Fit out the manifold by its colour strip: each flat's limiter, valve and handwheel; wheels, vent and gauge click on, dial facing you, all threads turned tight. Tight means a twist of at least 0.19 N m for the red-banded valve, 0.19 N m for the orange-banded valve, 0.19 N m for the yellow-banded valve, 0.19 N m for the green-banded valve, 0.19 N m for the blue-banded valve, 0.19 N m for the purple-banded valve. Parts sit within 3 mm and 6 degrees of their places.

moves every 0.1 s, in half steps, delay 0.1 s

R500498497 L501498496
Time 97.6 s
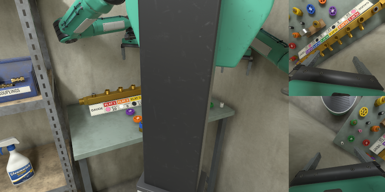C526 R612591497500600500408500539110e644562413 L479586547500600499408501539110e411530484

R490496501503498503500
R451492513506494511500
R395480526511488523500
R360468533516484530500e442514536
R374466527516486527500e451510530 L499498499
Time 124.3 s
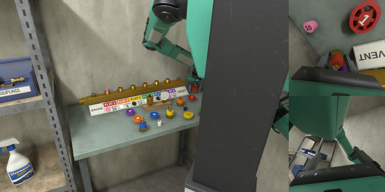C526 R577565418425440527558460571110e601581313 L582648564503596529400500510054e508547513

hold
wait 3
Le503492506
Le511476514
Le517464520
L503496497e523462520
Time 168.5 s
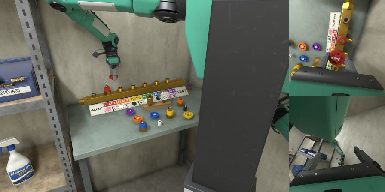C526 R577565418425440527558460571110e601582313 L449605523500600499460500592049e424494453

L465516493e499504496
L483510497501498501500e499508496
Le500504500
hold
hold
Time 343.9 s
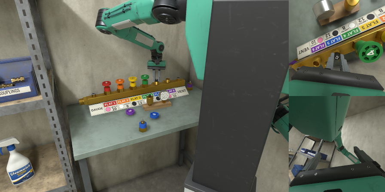C526 R577565418425440527558460571110e600583313 L516622554500600500402500520018e455523498

L501498499500500500540
L501498499500500500540
L500498497500500500540
hold
hold
hold
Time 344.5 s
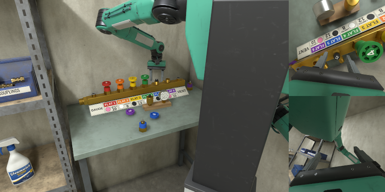C526 R577565418425440527558460571110e600583313 L516622554500600500402500520060e455523499

L503494497
L503478497
L501458496500498500500
L497436486
L494422472
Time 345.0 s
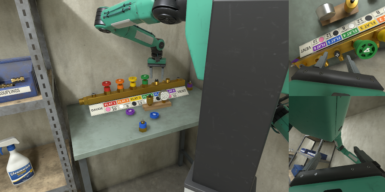C526 R577565418425440527558460571110e600583313 L516617553500600500402500519060e454521498

L488424446500498500500
L484438422
L480460404
L478482397500498500500
L478500394
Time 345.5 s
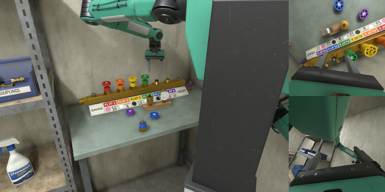C526 R577565418425440527558460571110e600583313 L511601535500600500402500518060e442511488

L477508395497498500500
L477516395497498500500
L477522395500498500500
L477528395500498500500
L478530400500498500500
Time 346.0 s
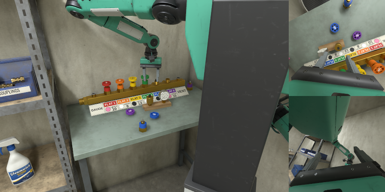C526 R577565418425440527558460571110e600583313 L505605507500600500401500516060e433502476

L478534400
L478538400500498500500
L478540402
L480542404499498501500
L480544404
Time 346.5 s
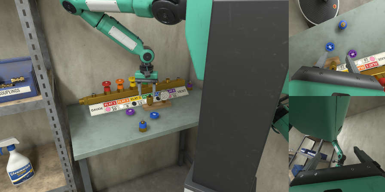C526 R577565418425440527558460571110e600583313 L499615484500600500401500514060e431498471

L481546408499498499500
L484544419
L486540432500498500500
L490534453
L494526469
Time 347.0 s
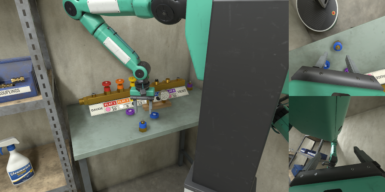C526 R577565418425440527558460571110e600583313 L493628460500600499401500512060e432503474

L499514484
L500504494
hold
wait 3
L503500500
L501500501
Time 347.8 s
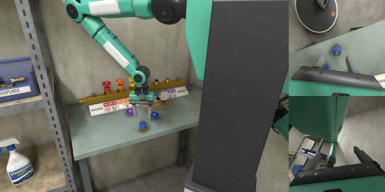C526 R577565418425440527558460571110e600583313 L493630457500600499401500512060e433507475

hold
hold
hold
L503528500
L503558500
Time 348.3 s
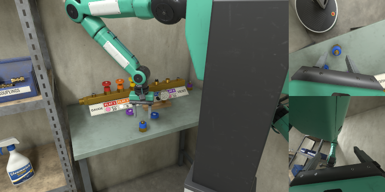C526 R577565418425440527558460571110e600583313 L493631458500600499401500512060e433507475

L503566500e524554530
L500558500
L501542501
L501530496
L501514496
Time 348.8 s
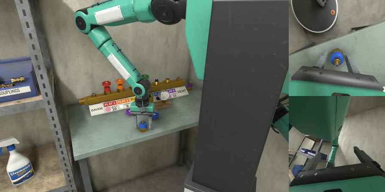C526 R577565418425440527558460571110e600583313 L493647458500600499401500512060e438519481

hold
hold
hold
L500498500500500500468
hold
hold
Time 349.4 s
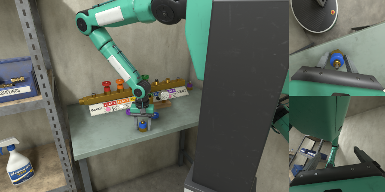C526 R577565418425440527558460571110e600583313 L493648458500600499401500512043e439521481

hold
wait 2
L501490499500498500500
L503472500
L506454514500492500500
L510442535500484500500
